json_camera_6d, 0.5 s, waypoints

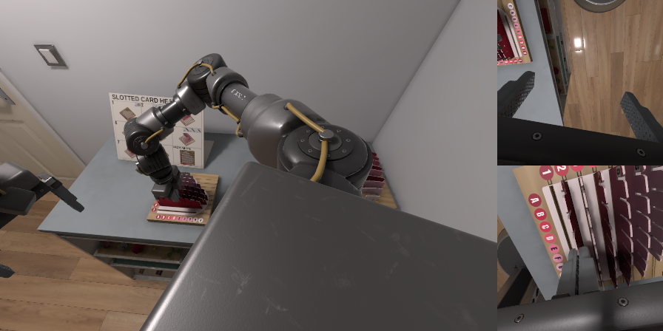R -263 117 749, 4 66 75, 9 -75 65, 1. L -344 115 346, 0 66 75, -41 69 -60, 110. Base. Head -66 49. Camera 730, 0 -66 -75
{"right": {"position": [-0.263, 0.117, 0.749], "rotation": [-0.995, -0.044, 0.094, 0.095, -0.751, 0.653], "gripper": 0.001}, "left": {"position": [-0.344, 0.115, 0.346], "rotation": [0.910, 0.312, -0.272, -0.414, 0.686, -0.598], "gripper": 0.110}, "base": [0.000, 0.000, 0.000], "head": [-1.144, 0.855]}

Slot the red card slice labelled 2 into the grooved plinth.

{"right": {"position": [-0.262, 0.123, 0.757], "rotation": [-0.995, -0.062, 0.074, 0.095, -0.749, 0.655], "gripper": 0.011}, "left": {"position": [-0.344, 0.115, 0.346], "rotation": [0.910, 0.312, -0.272, -0.414, 0.687, -0.598], "gripper": 0.110}, "base": [0.000, 0.000, 0.000], "head": [-1.136, 0.852]}
